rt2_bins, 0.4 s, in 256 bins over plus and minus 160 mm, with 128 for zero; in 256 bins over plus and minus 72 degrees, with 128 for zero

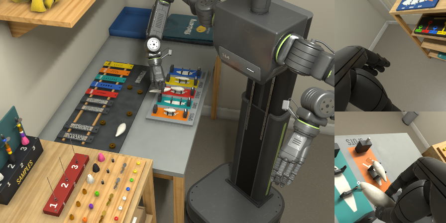R 206 -351 913, -2 0 -100, 47 88 -1, 10, tips 13 22 104, 13 51 105, 5 38 53, -8 35 47, -18 35 43. L 380 389 1175, 0 0 -100, -99 -17 0, 81, tips 13 10 103, 18 -89 104, 3 -90 105, -11 -90 102, -24 -88 86. Base. Camera 1018 685 1963, -47 -58 -67, -76 65 -2

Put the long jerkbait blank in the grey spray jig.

0 114 140 128 127 128 111 255 128 128 128 128 128 128 128 128 128 128 128 128 128 128 128 128 128 128 128 128 128 0 128 128 128 128 128 128 128 128 128 128 128 128 128 128 128 128 128 128
